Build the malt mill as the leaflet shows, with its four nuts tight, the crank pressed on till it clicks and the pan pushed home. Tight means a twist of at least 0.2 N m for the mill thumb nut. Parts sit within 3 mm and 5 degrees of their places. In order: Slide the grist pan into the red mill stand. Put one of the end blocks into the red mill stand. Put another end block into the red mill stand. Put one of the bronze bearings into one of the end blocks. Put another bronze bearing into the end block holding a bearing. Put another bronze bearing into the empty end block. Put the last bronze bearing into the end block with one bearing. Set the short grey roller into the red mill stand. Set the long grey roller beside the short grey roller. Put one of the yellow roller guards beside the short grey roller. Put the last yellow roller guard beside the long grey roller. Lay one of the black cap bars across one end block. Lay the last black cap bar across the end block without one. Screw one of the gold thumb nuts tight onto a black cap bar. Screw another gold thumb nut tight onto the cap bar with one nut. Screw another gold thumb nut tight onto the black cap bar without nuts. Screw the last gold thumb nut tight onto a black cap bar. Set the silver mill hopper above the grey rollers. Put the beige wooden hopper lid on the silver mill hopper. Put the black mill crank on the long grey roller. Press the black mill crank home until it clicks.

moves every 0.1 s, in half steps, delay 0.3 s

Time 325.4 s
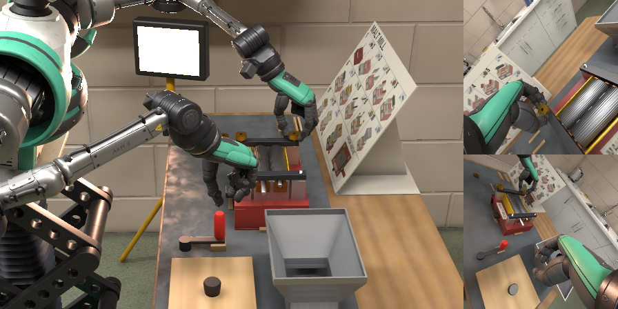C529 R497666513500600500580500560018t515531624i523563625m506564625r490540566l479539560e411631448 L534679598500600500406500534016t515470624i524438625m506439625r490460558l479460553e461623676

L498498500498592500500
L498500500498600500500
L498500500500612500500r500498499
L498500500500620500500
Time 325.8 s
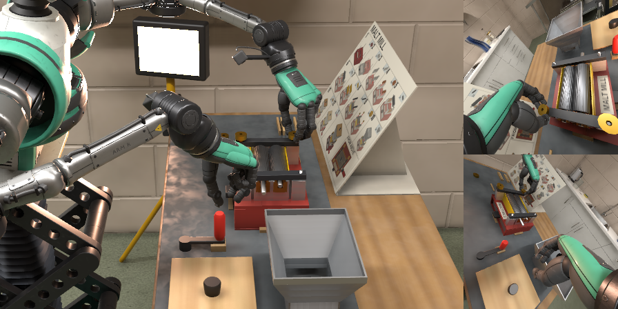C529 R497666512500600500580500560018t515531624i523563625m506564625r490540566l479539560e411631448 L534679598501600499444501583016t515470624i523438626m506439625r490459557l478459551e460627676

L498498502500620500500t501484495i499510496m499510495r500499500
L498498502500602500500t500494499i500504499m500504499r500501500
L498498502500578498500t500501500i500499500m500499500
L498498502500544498500i499498500r500501500
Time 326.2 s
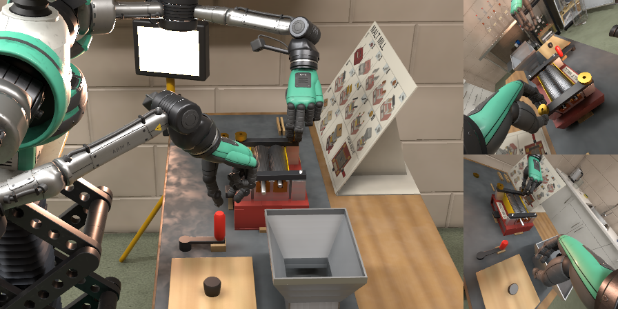C529 R497666512500600500580500560018t515531624i523563625m506564625r490540566l479539560e411631448 L534680598500600499517501599016t514470624i523438626m506439625r490457556l478458551e469633662

Lt500501500i499498500m500498500
L500498502502502500500t500501500i500498500m500498500
Lt500504500i500494500m500494500r500500501l500500501
Lt500505500m500492499r500502503l500502504
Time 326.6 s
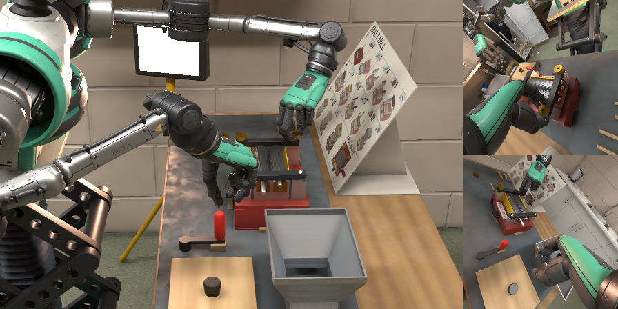C529 R497666512500600500580500560018t515531624i523563625m506564625r490540566l479539560e411631448 L533679598500600498567502574020t514473624i524436626m506438626r490458556l478458551e475631641

Lt500503500r500501506l500501503
Lt501500500m500498500l501502505
L500500502500490500500r500500503l500500503
L500500500500466500500r500500502l500500503
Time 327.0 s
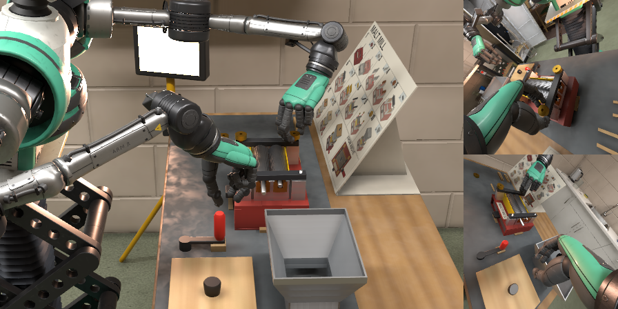C529 R497666513500600500580500560018t515531624i523563625m506564625r490540566l479539560e411631448 L533679598500600498568501573029t514476624i523431626m506432625r490459557l478459552e475630640

L500502500500436500500r500500502l500500502e476514595
L500500502500404502500r500500502
L498500504498386502500r500500502l501500501
L498498502498382500500r500500502l501500501e438496614
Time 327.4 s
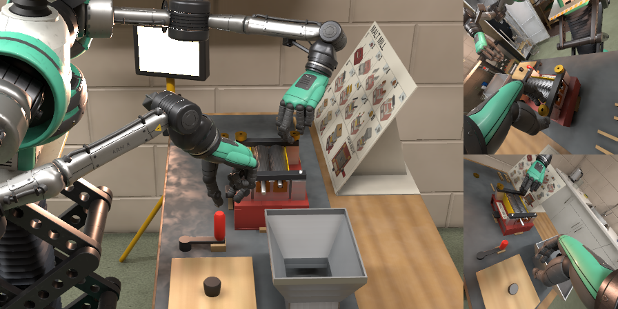C529 R497666512500600500580500560018t515531624i523563625m506564625r490540566l479539560e411631448 L534679598500600499561501580031t515476624i523430626m506430625r490460562l478460557e475631644

L496498498498388500500
L498496498498396500500l500501501
L498498498498404500500
L498498498498408500500
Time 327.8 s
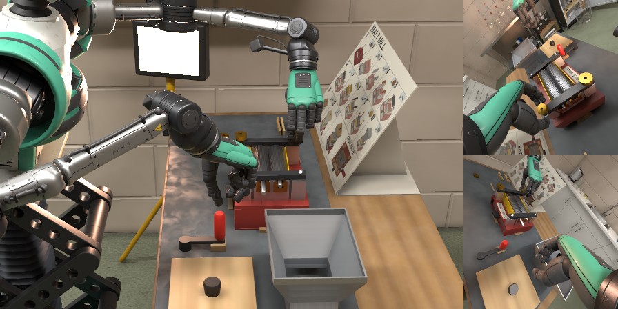C529 R497666513500600500580500560018t515531624i523563625m506564625r490540566l479539560e411631448 L534680598500600500492500600031t515476624i523430626m506430625r490460565l479460559e466633668

L498500498498408500500e493502508
L500500498500408500500
L500500498500400502500
L500498498500388502500
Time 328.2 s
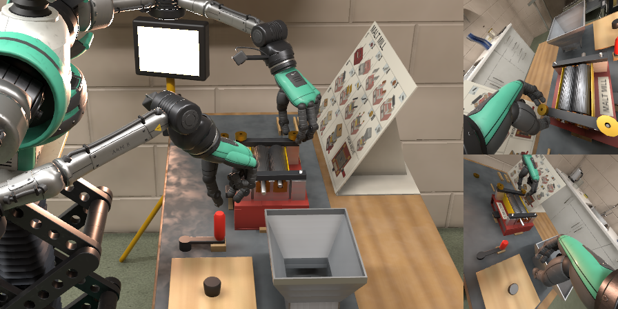C529 R497666512500600500580500560018t515531624i523563625m506564625r490540566l479539560e411631448 L533680598500600499430500571031t515476624i523430626m506430625r490460566l478461560e459628678

L502500500502380502500
L502500500504376502500i500502500m500501500e554500415
L500498500504376502500t500496500i500506500m500505500
L500498498504376502500i500506500m500505500
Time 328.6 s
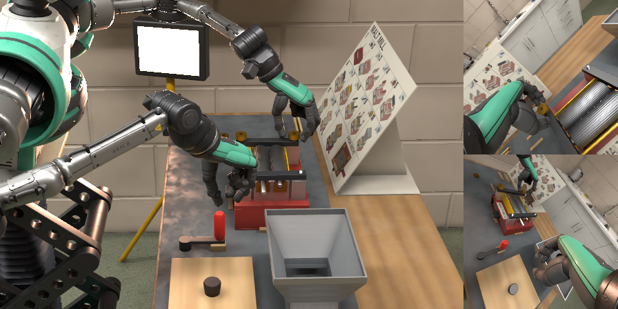C529 R497666513500600500580500560018t515531624i523563625m506564625r490540566l479539560e411631448 L533680598500600498400500508031t515476624i523430626m506430625r490460566l478461560e462630674

L498500498502392502500t500496500i500507500m500505500e537496404
L496500498502416502500t500496500i500507500m500505500e527470424
L498498502504450502500t500499500i500502499m500505500
L498498502502478502500i500504499m500501500e505484478
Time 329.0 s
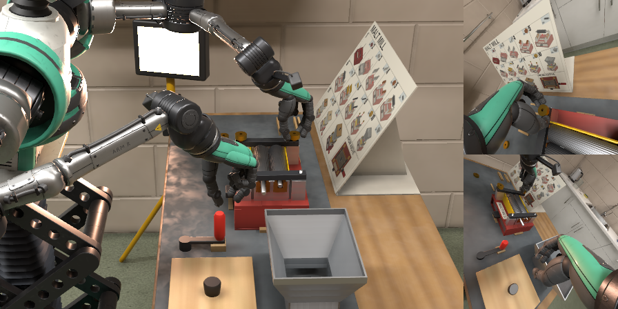C529 R497666512500600500580500560018t515531624i523563625m506564625r490540566l479539560e411631448 L534679598501600498429499429024t515473624i523435626m506434625r490460566l478461560e472631655

Lt501490498i499507498m500504498r500500499l501500499
Lt502481494i498511497m500508496r500500497l501500497
L498500498500518500500t503476492i498512496m499510495e497484512
L500498500500542500500t502477492r500500497l501500497e492472534
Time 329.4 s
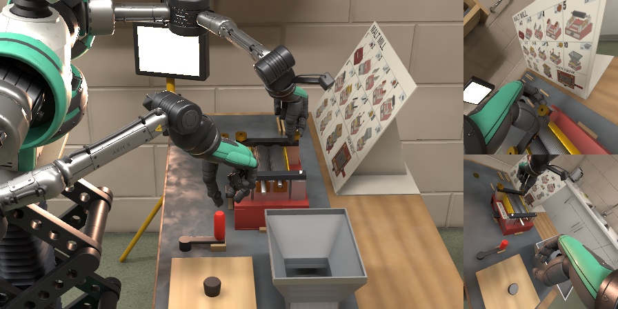C529 R497666512500600500580500560018t515531624i523563625m506564625r490540566l479539560e411631448 L534680598501600499463499407020t515473625i524438626m506437626r490460566l478461560e475627644

L500498500500576500500t502477492i498514495m499511495r500500497l501500497
L498500502500604500500
L498500502498618500500m500510496r500500497l500500498
L498500500498622498500t501478492l500500498
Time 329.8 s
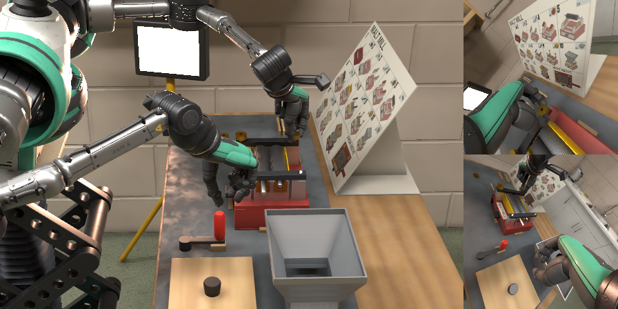C529 R497666512500600500580500560018t515531624i523563625m506564625r490540566l479539560e411631448 L534680598501600499452499412017t516471624i524439626m506438625r490460563l479461557e474624647

L498500500498624498500r500499497e446502591
L496498500498622498500
L498498500498612498500l500499499
L498498500498600498500
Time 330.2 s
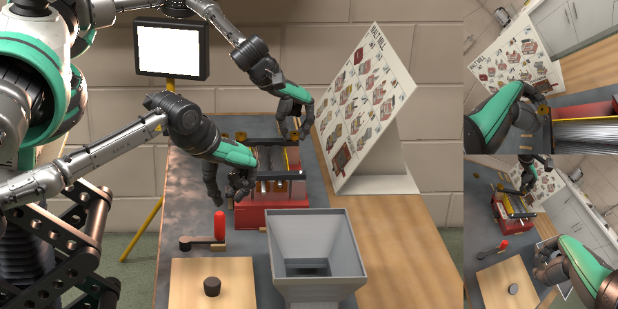C529 R497666513500600500580500560018t515531624i523563625m506564625r490540566l479539560e411631448 L534680598500600499404500472016t516470624i524439626m506438625r490460559l479461554e468623666

L498498502498592500500m500511495r499499499l500499499
L498498502498588500500
L500498500496588500500
L500498500498590500500t501479493r500499499l500499499
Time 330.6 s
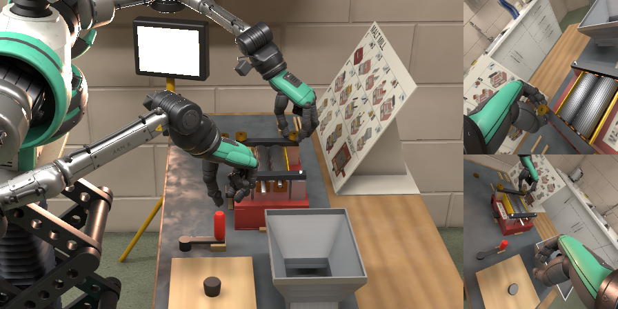C529 R497666513500600500580500560018t515531624i523563625m506564625r490540566l479539560e411631448 L534680598500600500413500549016t515470624i525439626m506438625r490459557l479460552e460624677

L500498500498600500500
L500498500498612498500
L500498500498620498500
L500498500500622498500t500482494i498511496m500509496r500499500
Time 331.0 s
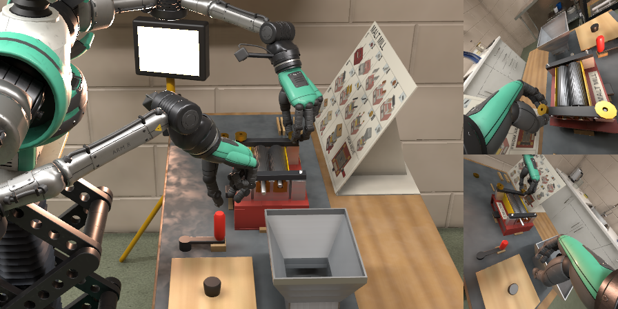C529 R497666513500600500580500560018t515531624i523563625m506564625r490540566l479539560e411631448 L534680598500600499458501591016t516470624i525439626m506438625r490458557l478459551e462629675

L498496500500604498500t499493498i499505499m500503499
L498496500500578500500t499500500i500501500m500499500r500501500
L498496502502544500500t499501500i500499500m500497501r500501500
L498498502t499501500i500499499m500497500
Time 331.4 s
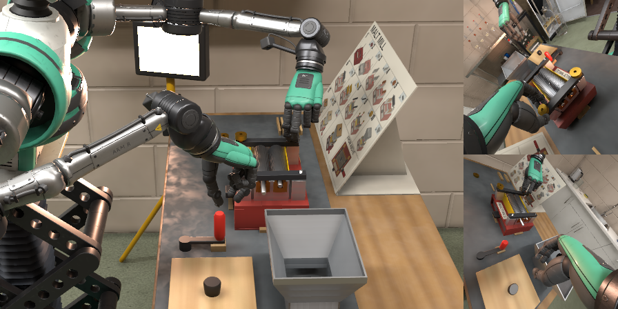C529 R497666513500600500580500560018t515531624i523563625m506564625r490540566l479539560e411631448 L534680598500600498537502593017t517470624i525438626m506439625r490457556l478459551e472633655

L498500502502504498500t499501499i500498499m500497500
Lt499504500i500495500m500494500r500500501l500500501
Lt499505500i499493500m500494500r500501504
Lt499503500i499495500m500496500l501502505
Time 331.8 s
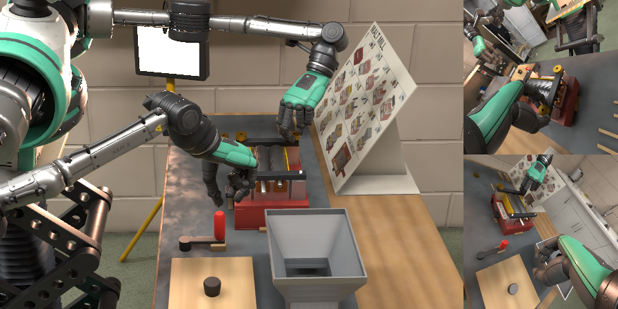C529 R497666512500600500580500561018t515531624i523563625m506564625r490540566l479539560e411631448 L533679598499600498568502573021t516473624i525437626m506436625r490458556l478459551e476631640

L500498500500490500500t499500500r500501507l500501504
L500498500500470500500l501501506
L500500502500442502500r500500504e478510585
L500500502500410502500r500500502l501501503
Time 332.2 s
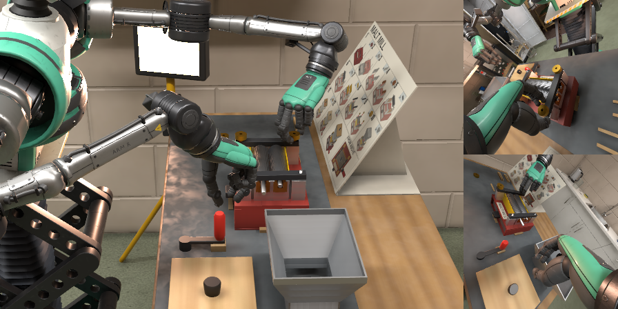C529 R497666512500600500580500560018t515531624i523563625m506564625r490540566l479539560e411631448 L533680598500600498568501573031t515477624i524430626m506430625r490459559l478459553e475631640

L500500504500390502500
L498498502498380500500r500500501l500500501e440498616
L496498500498384500500
L496496498498394500500
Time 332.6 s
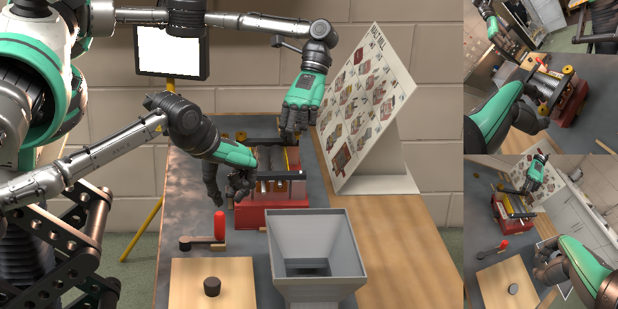C529 R497666512500600500580500560018t515531624i523563625m506564625r490540566l479539560e411632448 L534680598500600500537501593031t515476624i524430626m506430625r490459565l479461559e472633655

L498498498498402500500
L500498498498406500500
L498500498498408500500e491498509
L498500498500406500500e502534494
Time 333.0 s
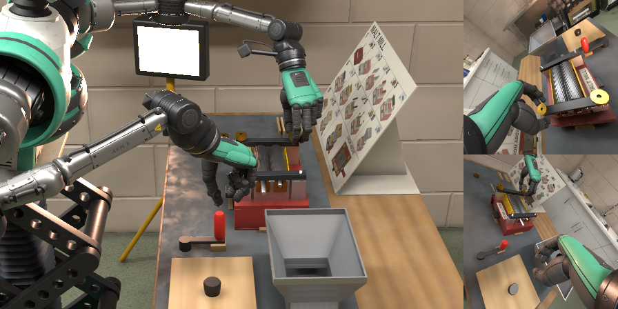C529 R497666513500600500580500560018t515531624i523563625m506564625r490540566l479539560e411631448 L533680598500600500458500591031t515476624i524430626m506430625r490459566l479461560e462631675

L500500500500396502500e518542473
L502500500500386502500t500497500i500504500m500503500
L504496500502380500500t500492500i500506500m500505500
L500498498504384500500t500496500i500506500m500505500
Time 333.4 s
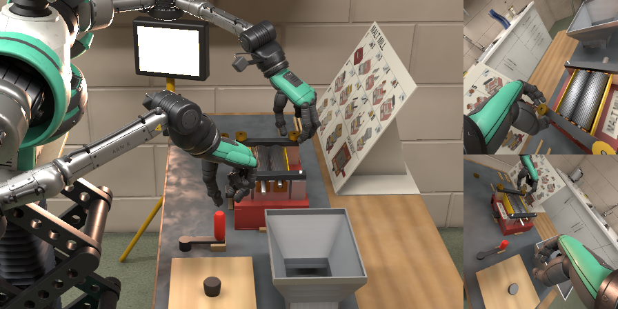C529 R497666513500600500580500560018t515531624i523563625m506564625r490540566l479539560e411631448 L533680598500600499411501546031t515476624i524430626m506430625r490459566l479461560e459630677

L500498498504404502500t500496500i500506500m500505500e543502425
L500500500502432502500t501501500i500505500m500505500
L500500502502464502500t501492498i499504498m500504498
Lt503477492i498509496m499509495r500500497l500500498
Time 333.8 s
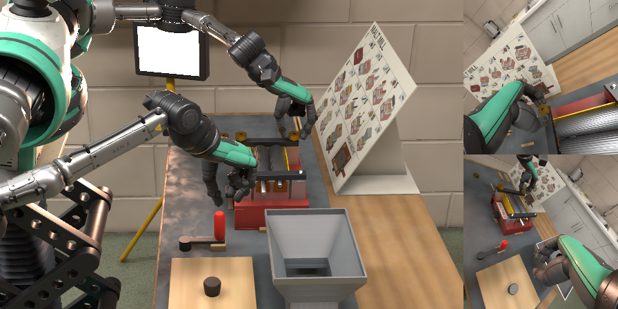C529 R497666513500600500580500560018t515531624i523563625m506564625r490540566l479539560e411631448 L534679598501600498405500468021t514471624i524435626m506434625r490459566l479461560e467635666

Lt503475491i498509496m499509495l501500497
Li498510497m499510496r500500497
Lt503474490i498512496m500512495r500500497l501499497
L498498502500502500500t503471488i498514495m500514494r500500497
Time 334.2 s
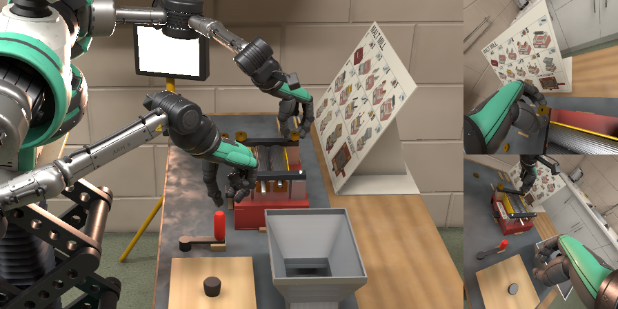C529 R497666512500600500580500560018t515531624i523563625m506564625r490540566l479539560e411631448 L534679598501600498420499440017t515470624i524438625m506437625r490459565l479461559e470635658

L498500502500514500500r500500497l500500498
L498500502500532500500r500500497l500500498
L500498502500552500500t502473489i497513495m499513494l500500498
L500498502500562500500t500474490i497512496m499512495r500499497l500499498e474492550
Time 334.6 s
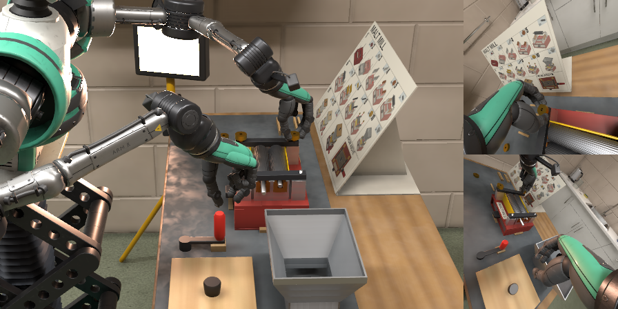C529 R497666512500600500580500560018t515531624i523563625m506564625r490540566l479539560e411631448 L534679598501600498419500441016t515469624i524438625m507437625r490459561l479460555e470635658

L498498500500558500500t498475491m499510496l500499498
L498498500500544498500t496476491m500509496
L500498500498524498500t494477491m500508496r499499499l500499499
Lt493479492i499513496
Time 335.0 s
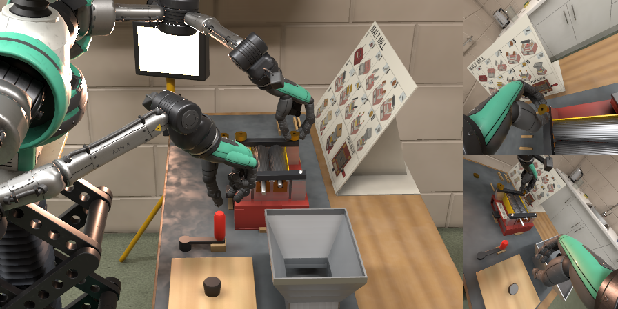C529 R497666513500600500580500560018t515531624i523563625m506564625r490540566l479539560e411631448 L534679598500600499405500468016t519469624i523438625m506438624r491459558l479460553e467634665

L500500500500502500500i499512496m500508497r499499499
Lt492480492m500507497r500499499
L500500500500504500500
L500500500500514500500t491480493
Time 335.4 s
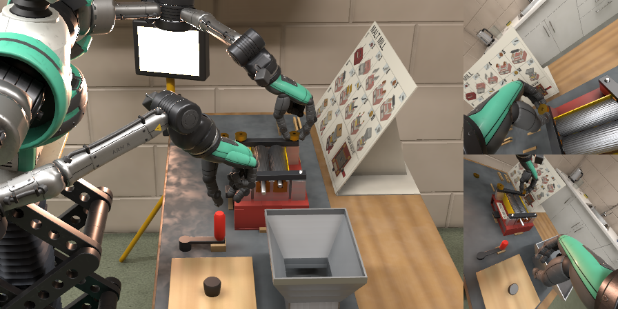C529 R497666513500600500580500560018t515531624i523563625m506564625r490540566l479539560e411632448 L533679598501600498401501487016t520469624i523437625m506438624r490458556l478458551e465634670

L500500502500524500500
L500498500500538500500t492478491m500509496
L500500500500546500500
L500500500500544500500e482494523
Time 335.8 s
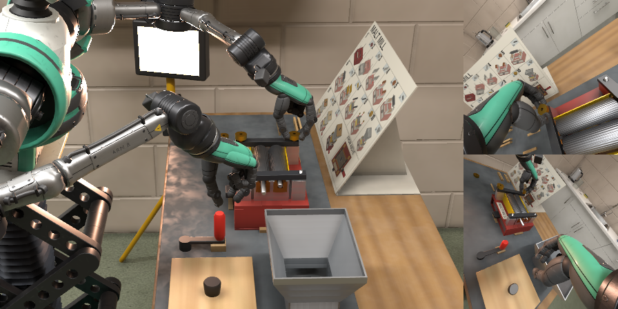C529 R497666512500600500580500560018t515531624i523563625m506564625r490540566l479539560e411631448 L533679598501600499400501491016t518469624i524437625m506438625r490457556l478458551e464634670

L498498498498532500500
L498498498498518500500t500479492i498514495m500506497
hold
hold
